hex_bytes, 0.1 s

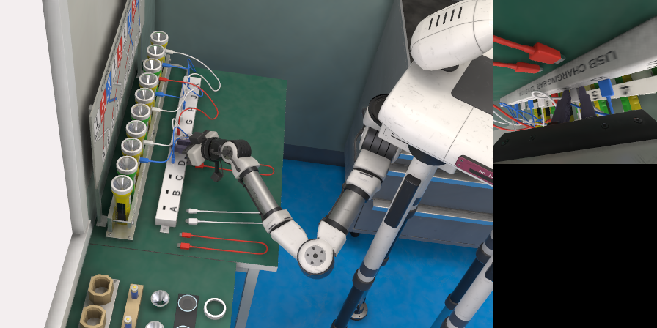R -27 1458 1330, -71 50 49, -57 0 -82, 17. Base. Camera 2285, 9 75 66, 99 -12 0

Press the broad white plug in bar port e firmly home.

82280481F800800800FFF800800800
